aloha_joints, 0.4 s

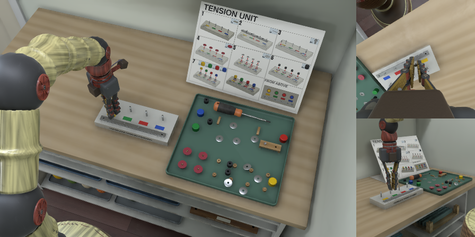R joints -28 8 28 98 0 46 -145, 495 250 97, 0 0 -100, 11 99 0, 8. Torso joints 141. Camera 35 -401 1153, 44 35 -83, 60 -80 -3
[-0.494, 0.133, 0.493, 1.703, -0.004, 0.809, -2.531, 0.06, 0.141]

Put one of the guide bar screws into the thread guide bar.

[-0.568, 0.162, 0.510, 1.693, 0.006, 0.773, -2.850, 0.04, 0.141]
